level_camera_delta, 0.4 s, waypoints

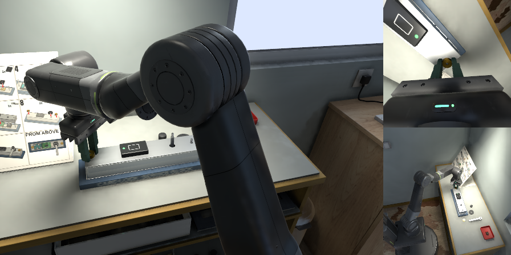R -222 502 573, 0 100 0, -36 0 -93, 22. Base. Camera 587, 4 58 82, 100 -7 0

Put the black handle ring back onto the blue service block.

R500500500500501500511 B500500500
